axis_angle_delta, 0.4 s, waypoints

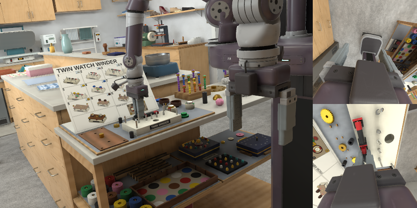R 247 -493 60, 0 0 -100, 4 100 0, 12. L 405 175 195, 0 0 -100, 0 -100 0, 94. Base. Camera 842 469 401, -56 -79 -26, -79 60 -10

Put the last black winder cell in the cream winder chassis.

right position: 0.0 0.0 -0.4; rotation: -0.87 -0.49 -0.02 0.1; gripper: 0.0
left position: 0.0 0.0 0.0; rotation: -0.69 -0.72 0.04 0.1
base: 0.0 0.0 0.0
